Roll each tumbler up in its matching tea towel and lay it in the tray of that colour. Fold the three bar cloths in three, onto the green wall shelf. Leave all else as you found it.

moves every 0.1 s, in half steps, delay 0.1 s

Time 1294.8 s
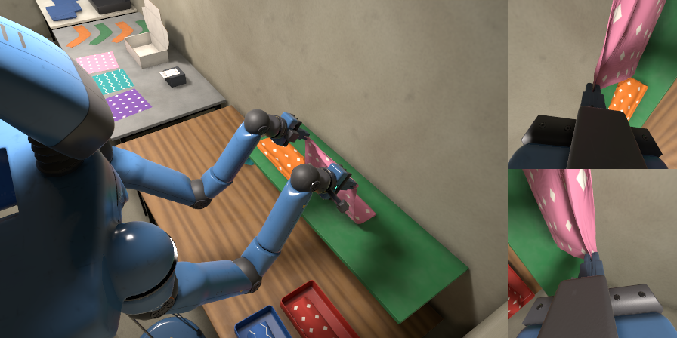C546 R579702428570556544547417529003e501731367 L549695476571555544453583471002e461727436

R472518480499500502500 L470518481
R477514483 L476514485499500502500
R483508489499500502500 L483508489
L492504495
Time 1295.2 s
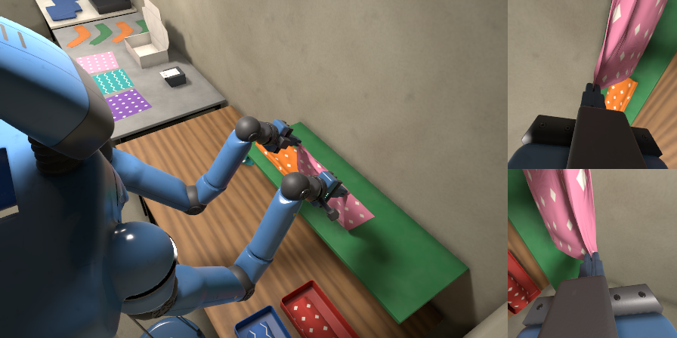C546 R573706424570557544548418530003e496735364 L542699472570557544452582470002e457731434

hold
R500500500
R500500500
hold
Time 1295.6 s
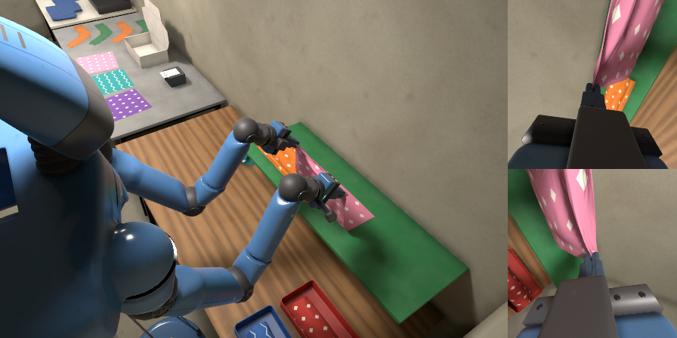C546 R572706424569557544549418530003e496736364 L541700472570557544452582470002e456732433

hold
hold
hold
hold
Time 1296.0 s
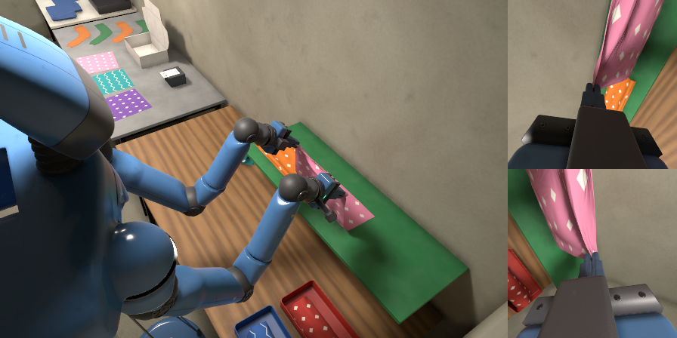C546 R572706424569557544549418530003e496736364 L541700472570557544452582470002e456732433

hold
hold
hold
hold
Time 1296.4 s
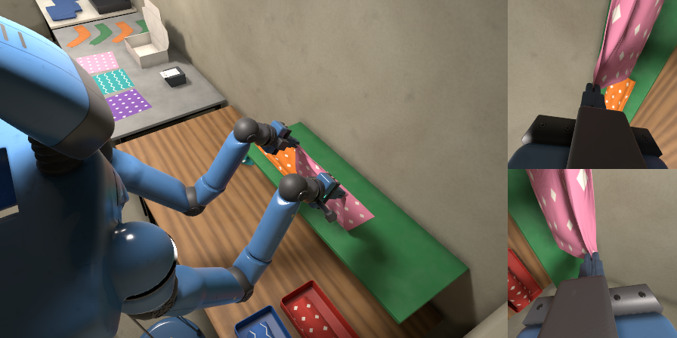C546 R572706424569557544549418530003e496736364 L541700472570557544452582470002e456732433

R500500500 L500500500
R510500506 L510500506
R522500514 L522500514
R536500522 L536500522
R544502528 L544502528
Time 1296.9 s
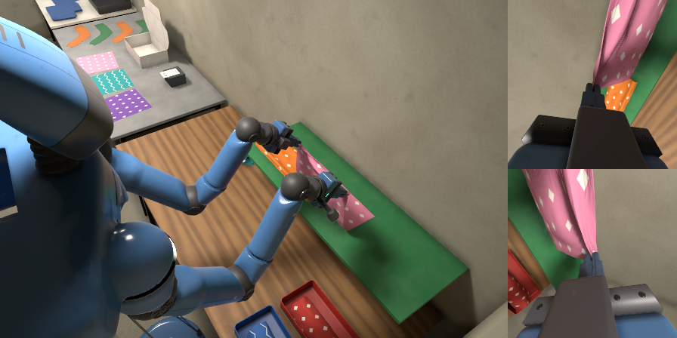C546 R574706425569557544548418530003e497734364 L544700473570557544452582470002e458731434

R547504530 L547504530
R546504529 L545504531
R546502529 L543502529500500500500
R544502528 L544502528
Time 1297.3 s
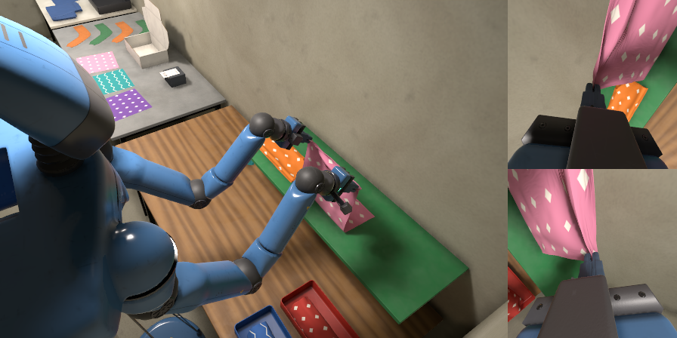C546 R585707432569557544549418530003e502730368 L554701480569557544451582470002e462726437

R544506528 L544504528
R544508528 L544508528
R545510526 L546510529
R545512526 L546512529
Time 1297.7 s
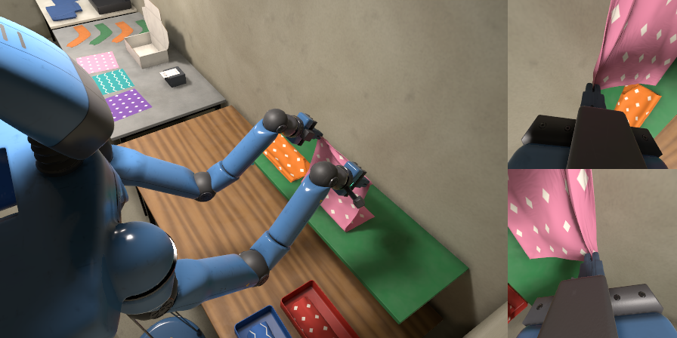C546 R595709438569557544549418530003e507724371 L564702486569557544451582469002e466720440

R544516528 L542516527
R542520527 L541522526
R537526524 L537526524
R534532521 L536530522
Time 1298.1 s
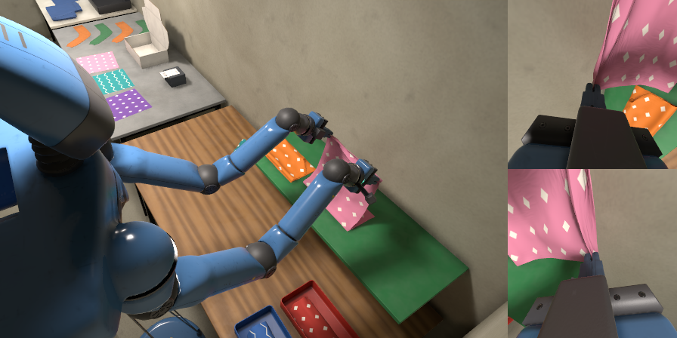C546 R605713444569557544549418530003e512718373 L574706492569557543451582469002e470715443

R531534522 L532534520
R530538519 L529538518
R525538516 L525538516
R520538513501500498500 L522538514501500498500
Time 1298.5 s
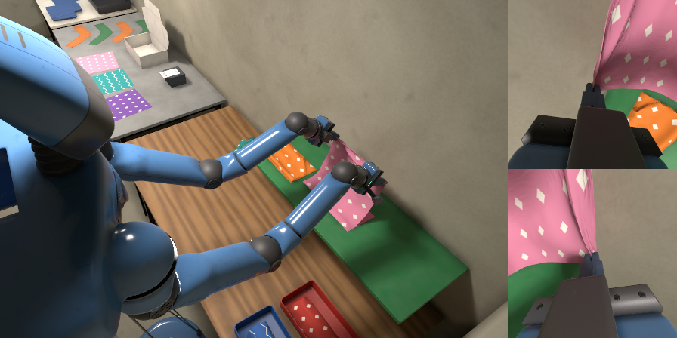C546 R613720449569557544549418530003e514713375 L582714497569557544451582469002e472710445

R519538512 L519538512
R517538511 L515540510
R512540507501500498500 L512540507
R507542504 L507542504501500498500
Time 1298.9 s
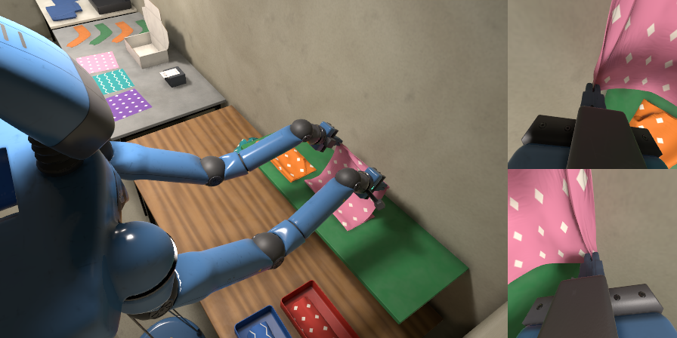C546 R617729452570557544548418530003e516710376 L586723500570557544452582470002e473708446

R503540502 L503540502
R502534501 L502536501
R500528500 L500528500
R500520500 L498520499
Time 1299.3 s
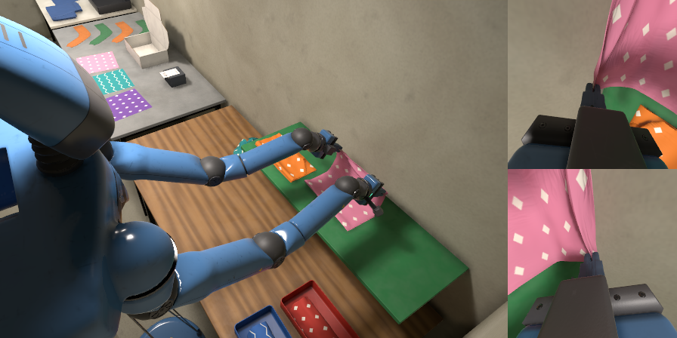C546 R618738453570556544547417529003e516710376 L588732501570556544453583470002e472709446

hold
R498500499 L500500500
hold
hold
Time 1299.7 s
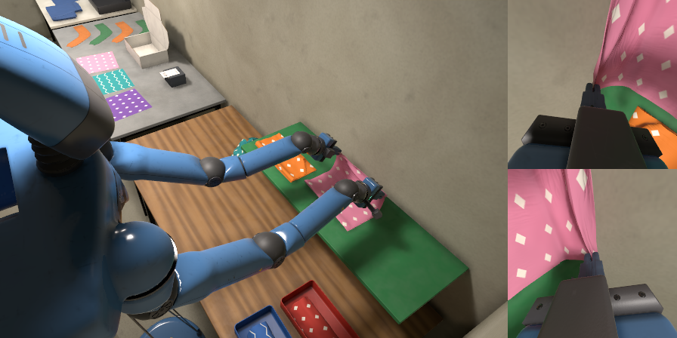C546 R619741453570556544547417529003e516710376 L588735501570556544453583470002e472709446

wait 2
L497500498
R493500496499500502500 L490500494499500502500
R485500490498500503500 L481500488498500503500
R478502486497500505500 L471502482498500503500
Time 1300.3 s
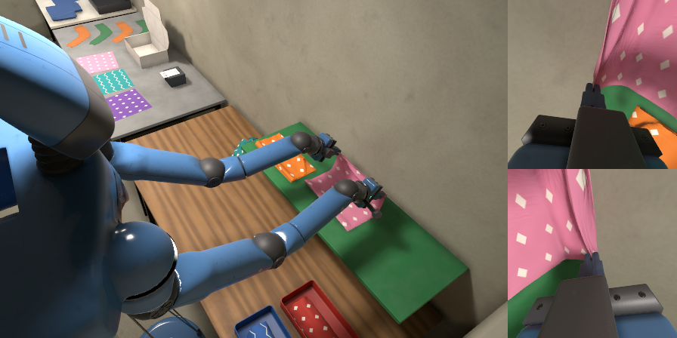C546 R618741453570556544548417530003e516711375 L587735501570556544452583470002e472710445

R475504484496500507500 L464504478497500505500
R471506482495500508500 L463506476496500507500
R471508482494500510500 L464510478496500507500
R473512483493500512500 L466516479496500507500
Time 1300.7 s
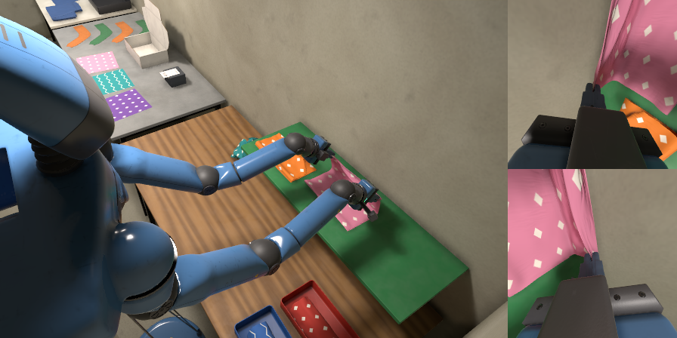C546 R613742449567561542552421532003e513716373 L580735496568560543450580468002e467718443

R476514485493500512500 L466520479495500508500
R476518485493500512500 L470526481495500508500
R476520485493500512500 L470530484496500510500
R478522486491500511500 L472530485496500510500
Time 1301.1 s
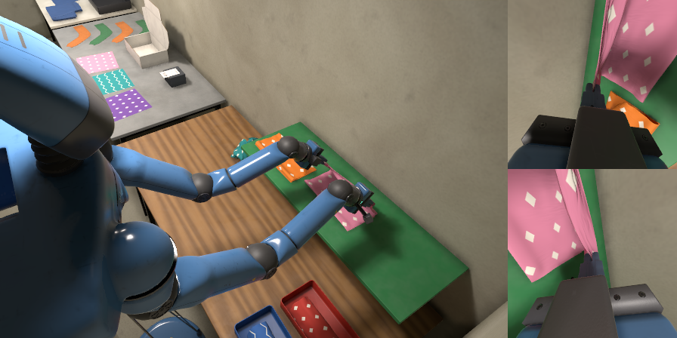C546 R607745446561569539558427536003e511719372 L573740491565565540445576465002e463724441

R480522487491500511500 L475528484495500508500
R483522489493500512500 L478528486496500507500
R485522490493500512500 L481530488496500507500
R486522491494500510500 L483530489496500507500
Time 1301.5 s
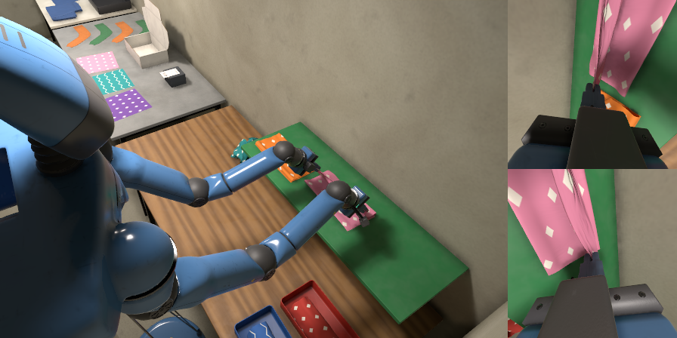C546 R603750443555576534564435541003e511720372 L567747488561570538441572463002e459728439

R486522491494500510500 L485528490496500507500
R488522493494500510500 L485528490496500507500
R490520494494500510500 L486526491497500505500
R492518495495500508500 L488524493498500503500
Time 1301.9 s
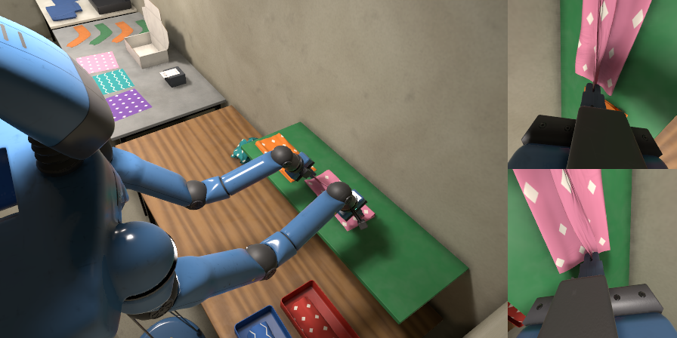C546 R600755441549582531569443544003e511719372 L564753486557574536437567461002e457730438

R494516494496500507500 L490522494498500503500
R494516494497502505500 L492520495498500503500
R493514496497502505500 L493518496498500503500
R495510497498500503500 L495514497
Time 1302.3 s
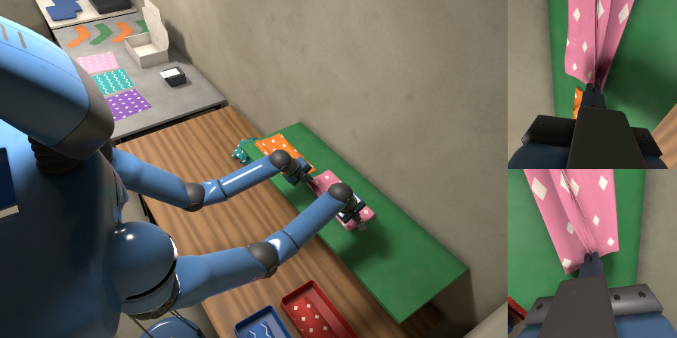C546 R598759440544585528572448545003e512718373 L561758485555576535436565460002e456731437

R498506499 L497510498499500502500
R498504499499500502500
hold
L498500499
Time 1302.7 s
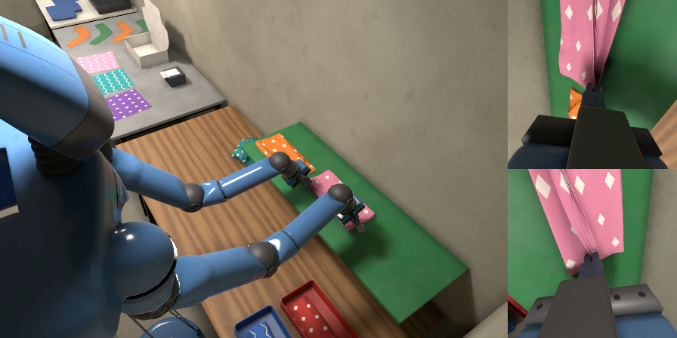C546 R598761440543586527573450546003e512718373 L561761484554577534435564460002e455732437

hold
hold
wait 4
R495498497500500500511
R492496495500500500523
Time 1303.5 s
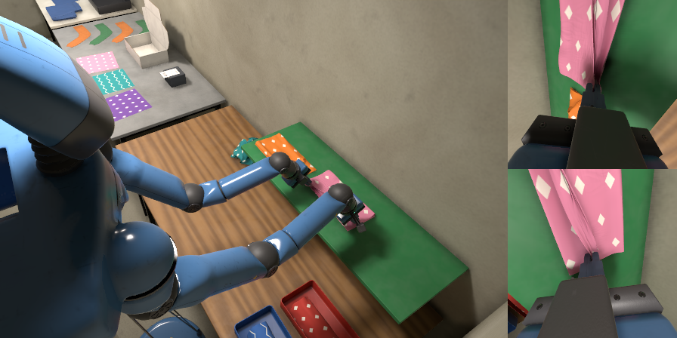C546 R598761440543587526573450546003e512717373 L561761484554577534435564460002e455732437

R490494494
R488492493500500500521
R488490493
R488488493
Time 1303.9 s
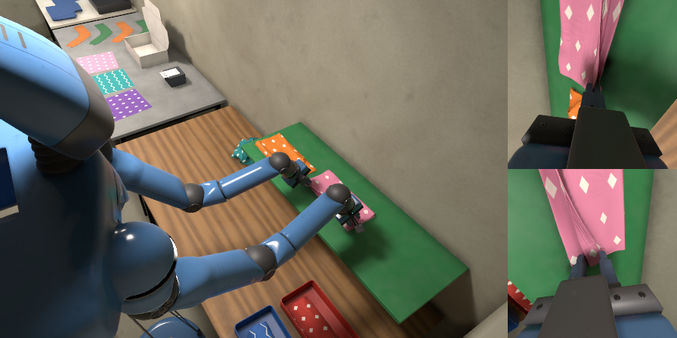C546 R595760439543586527573450546028e511720372 L561761484554577534435564460002e455732437

R492480495
R495472497
R503470502
R507474504
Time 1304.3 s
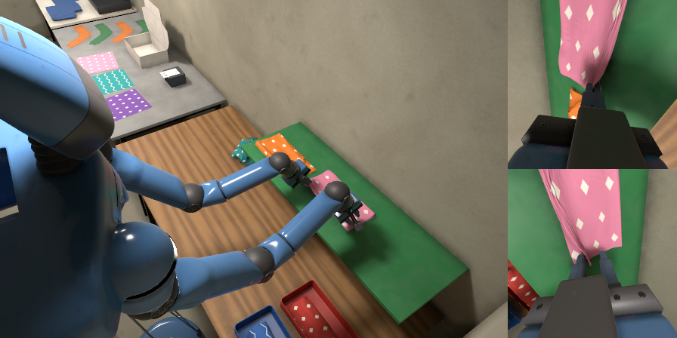C546 R594755438543586527573450546028e510721371 L561761484554577534435564460002e455732437

R507484504
R502494501
hold
hold
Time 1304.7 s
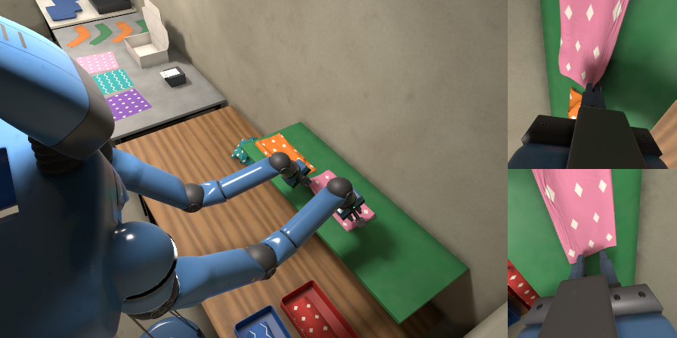C546 R595752438543587527573450546028e511719372 L561761484554577534435564460002e455732437

L497496498500500500512
L493494496500500500524
R500500500 L488494493
L485494490500500500526
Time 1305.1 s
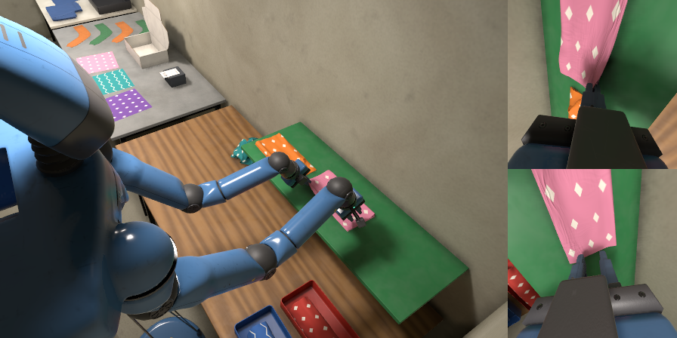C546 R595752438543587527573450546028e511719372 L560760484554577534435564460002e455732437

L481492488
L478488486
L480480487
L483468489
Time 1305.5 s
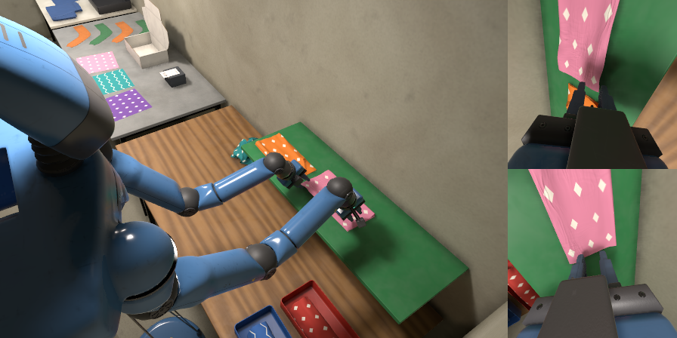C546 R595752438543587527573450546028e511719372 L555758481554577534435564460028e451735435

L489458498
L494452506
L498450515
L500458519
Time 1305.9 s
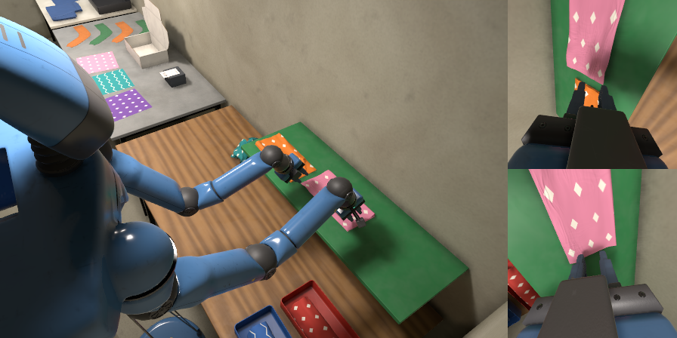C546 R595752438543587527573450546028e511719372 L553749481554576534435564460028e452735436

L501476513
hold
hold
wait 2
B500501500
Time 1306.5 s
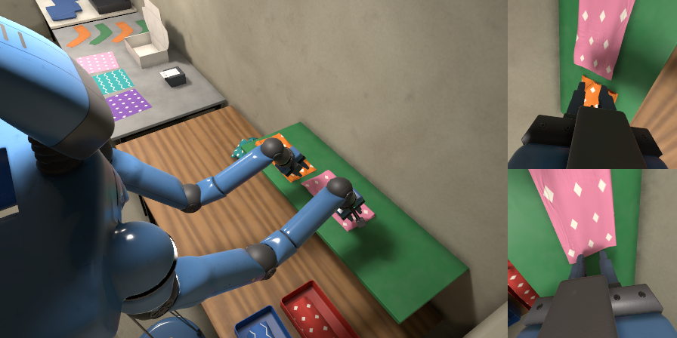C546 R595752438543587527573450546028e511719372 L554744483554577534435564460028e454733437

B500506500
B500515500
B500526500
B500536501
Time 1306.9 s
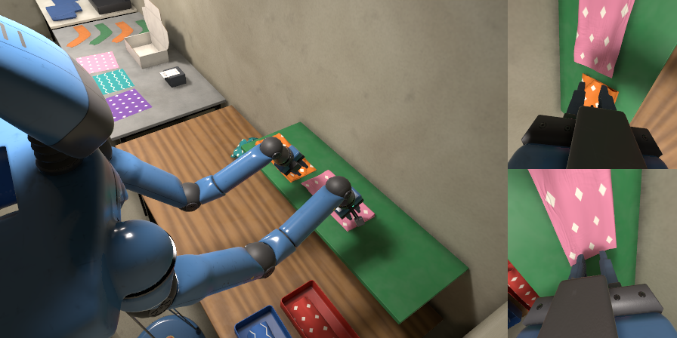C546 R594752441542587527574450546028e509719374 L552744486554577535435564460028e452733440

B500544501
B500550501
B500555501
B500558501
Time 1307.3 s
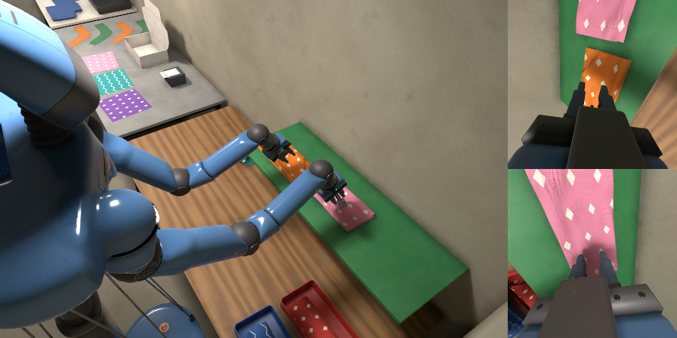C546 R582752460542587527573450546028e500719390 L540744504554577535435564459028e442733455

B500558501
B500557501
B500553501
B500548500
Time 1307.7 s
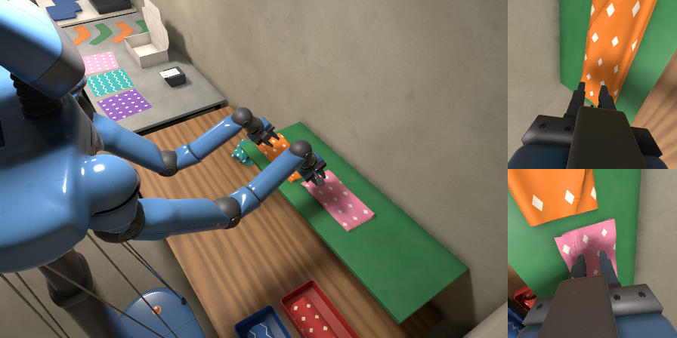C546 R568752482542587527573450546028e486719413 L526744527554577535435564459028e428733478

B500542501
B500534501
B500524500
B500513500
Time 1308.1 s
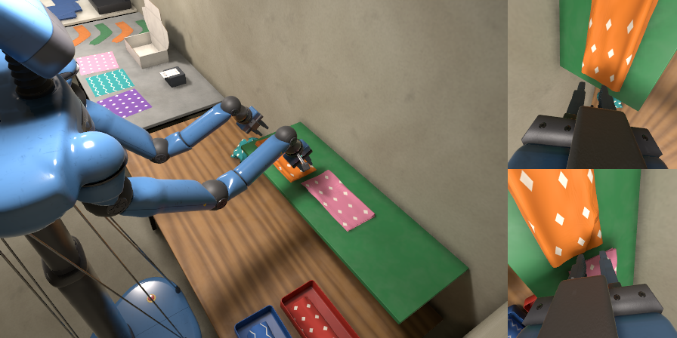C546 R558752498543587527573450547028e476719429 L516744542554577535435564459028e418733494

hold
hold
hold
hold
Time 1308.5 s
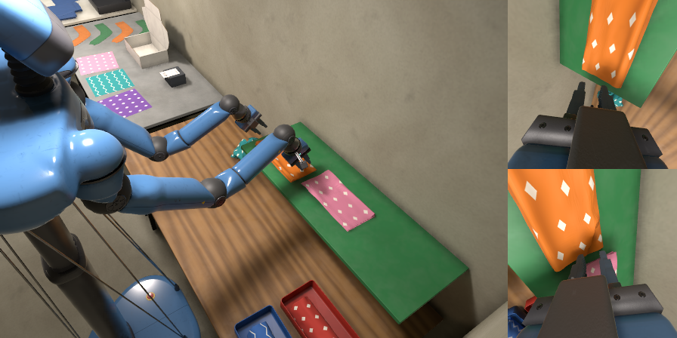C546 R558752498542587527573450546028e474719432 L516744543554577535435564459028e416733497

hold
hold
R486500500498500503500 L496504502497500505500 B500500500
R475500491495500508503 L499508497492500512503
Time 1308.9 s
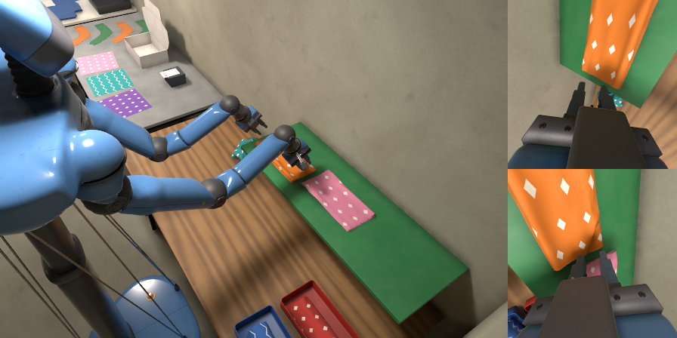C546 R557752499542587527573450547028e474719431 L515745543554577535435564459028e416733496

R469502482491500513500 L503514492488500518500
R464506482489500517506 L503518492486500522505
R464508486488500518500 L498520496485500524500
R466506490488500519500 L494520498484500525507
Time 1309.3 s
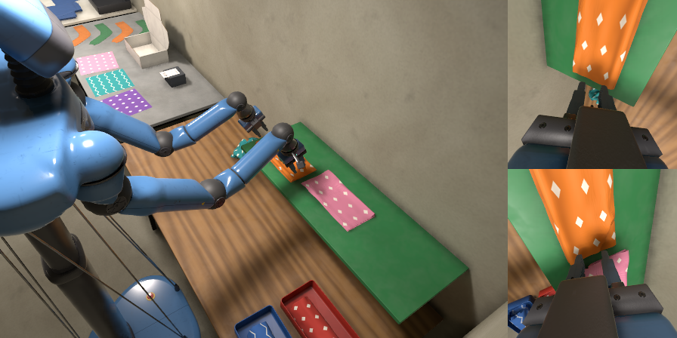C546 R550753495533592521578461550034e473720432 L516748542542587527427550454032e421728499

R471506493488502519500 L494522498482502524500
R478506493488502519500 L495522497483502522500
R485508493488500519500 L496522495485500524500
R494510494488500519503 L495522492485500524500
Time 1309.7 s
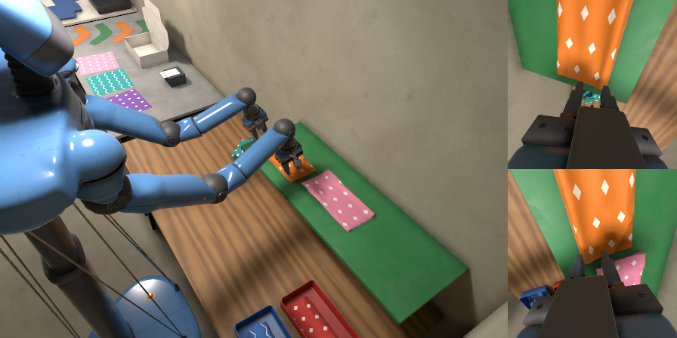C546 R544755494520597512583477552034e475716434 L515753542525596515419529449035e428720502

R497516493488500519500 L494522494485500524500
R496518495489500517500 L493524496485500524500
R496516500491500513500 L495518497488500519500
R497510501495500508500 L496512500492500512500
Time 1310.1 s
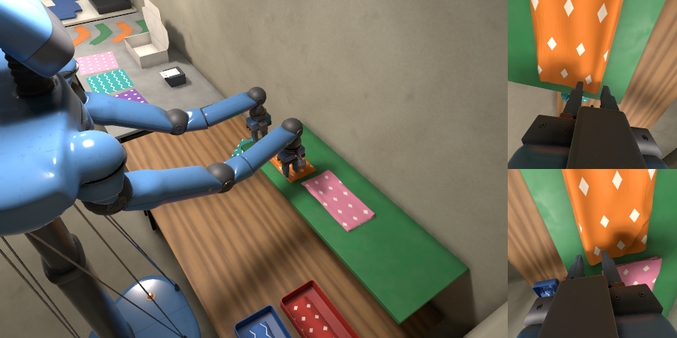C546 R544758493506600503585493553037e480707437 L514758540508600504416509447035e435708506

R497504498 L496506500496500507500
R497500498499500502500
hold
hold
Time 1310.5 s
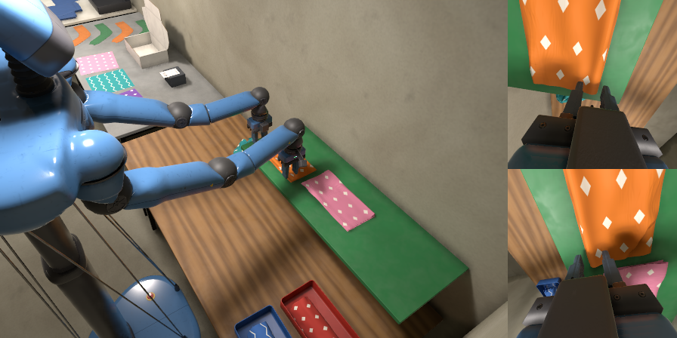C546 R543760493503600501585497553037e481703439 L513760540503600501415503447035e438701508

hold
hold
R501512498 L501510498
R502522497 L502520497502500501500
R502520497503500499500 L501520498
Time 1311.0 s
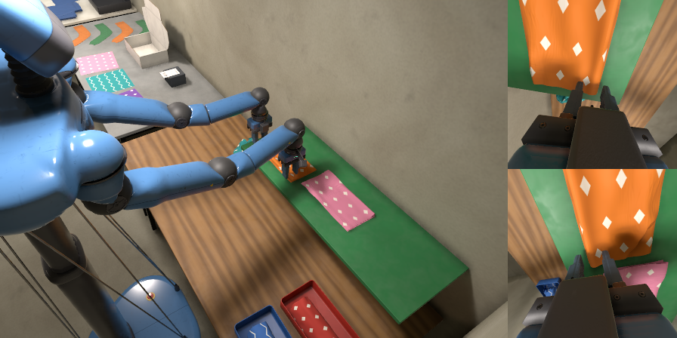C546 R543760492503600501585497553037e481702439 L513761540503600501415504447035e438701508

R501512498 L501514498
R500510500 L498508499
R499506502 L498504499
L499504502
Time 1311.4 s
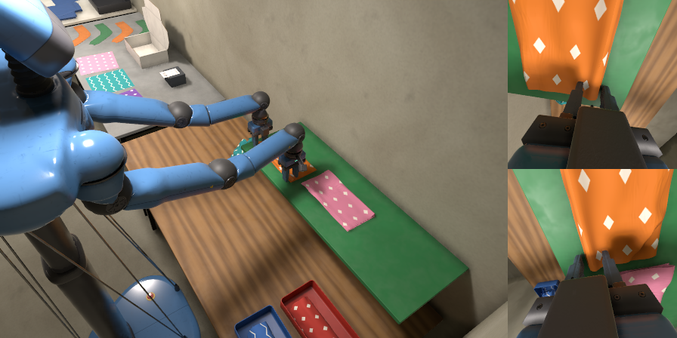C546 R544764492503600503585496553037e481703438 L514764540503600502415503447035e438701507

R500502500500500500492 L500502500500500500494
R502502501 L502502501
R505502503500500500485 L505502503501500498487
R507502504501500498500 L507502504
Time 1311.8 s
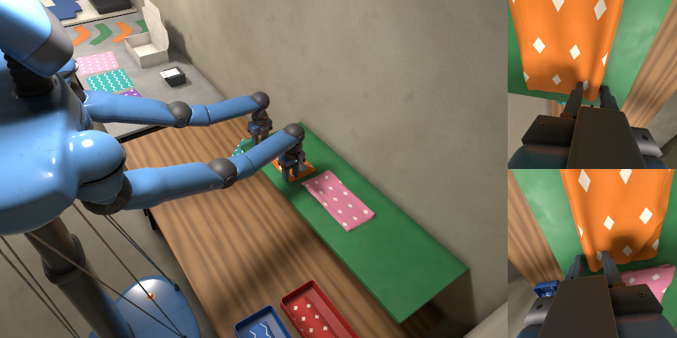C546 R544764492504600503585496553033e482703438 L514764540503600502415504447031e439700508

R507502504501500498490 L507502504501500498490
R507502504501500498490 L507502504502500497490
R508502505502500497494 L508502505502500497494
R508502505502500497494 L510502506502500497494
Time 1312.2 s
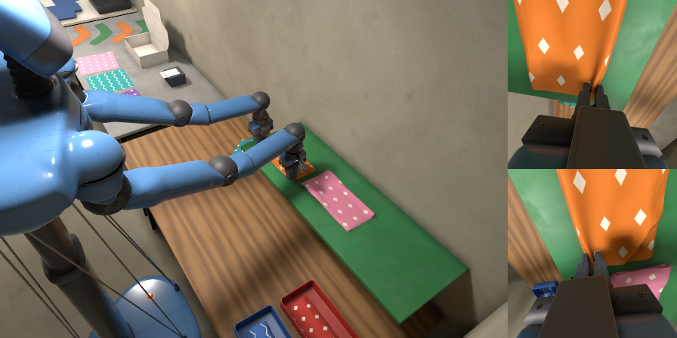C546 R545764493505600503585494553012e482701439 L515764541505600504415506447013e439699508

R507506504502498497500 L508508505502500497500
R507502504501500498495
hold
R503502502500500500500
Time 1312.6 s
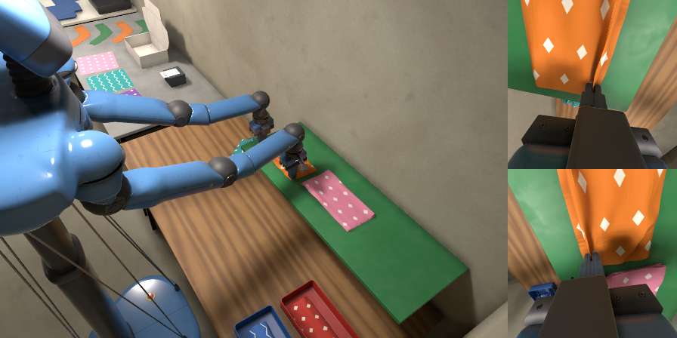C546 R546764494507600505584491553003e482701439 L516763542508600505416509447005e439699508

hold
L500508500
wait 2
R504498500501500498500 L500502500500500500500
R504492500502500497500 L502498501502500497500
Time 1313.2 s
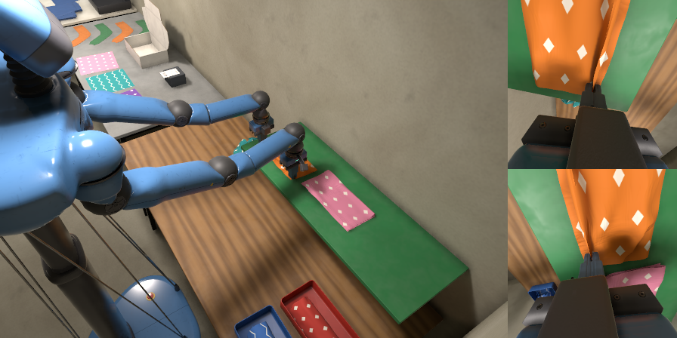C546 R546764494507600505584491553003e482701439 L517763542508600505416509447005e439699508

R503484502503500495500 L504490500503500495500
R503476502505500492500 L503480499504500493495
R503470502505500489500 L503468502506500490500
R507462504506500487500 L505462503508500488500
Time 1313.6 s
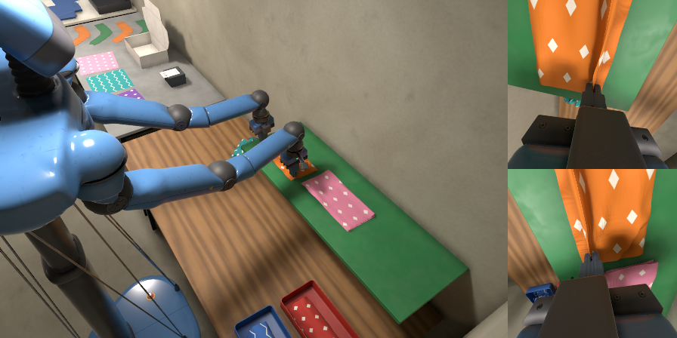C546 R547761494511599508584486553003e480706437 L518761542511599507416513447004e437704507

R512458508510500485500 L510458506509500487500
R515458510511500483500 L517458511511500483500
R520458513512500481500 L522458514513500480500
R527456517514500478500 L525458516514500478500
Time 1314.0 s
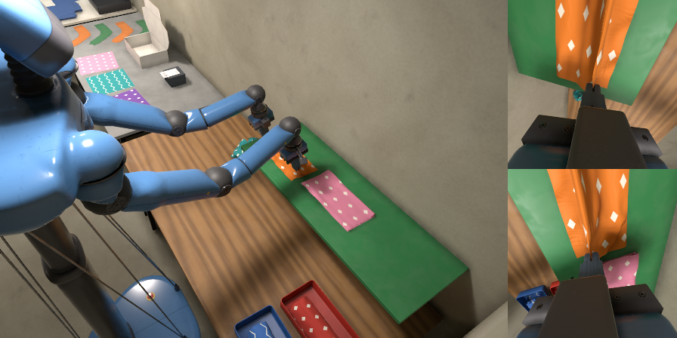C546 R550752496522597514582474551003e478711436 L520752544522597514418526449003e434709505

R530460519515500476500 L530458519515500476500
R532462521516500475500 L535462520516500475500
R535464523516500475500 L536464521516500475500
R538470522515500476500 L537468524515500476500
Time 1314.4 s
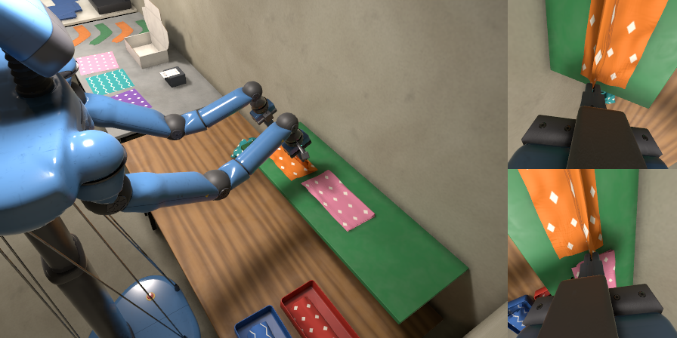C546 R556743500538589524576455547003e476713435 L526743548538589524424545453003e433712504

R541474524515500476500 L540474526515500476500
R544480528516500475500 L544480528516500475500
R544484528516500475500 L544484528516500475500
R540486526515500476500 L542486527513500475500
